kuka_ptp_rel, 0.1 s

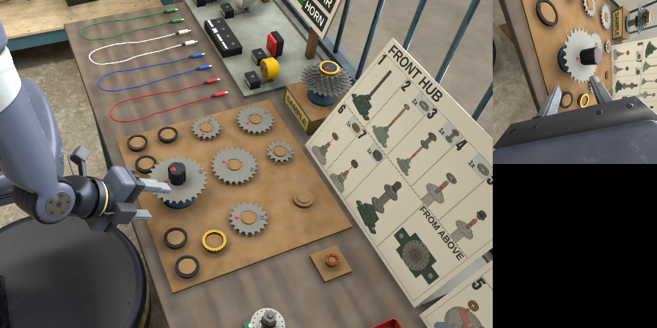R joints 73 41 122 80 50 -67, 308 -239 72, 73 16 -66, 64 14 75, 58. Torso joints 506. Base. Camera 213 -766 828, 30 56 -77, 92 -40 7

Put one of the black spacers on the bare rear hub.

PTP_REL {A1 -2.30, A2 -1.54, A3 -1.08, A4 -4.07, A5 -3.27, A6 6.39}
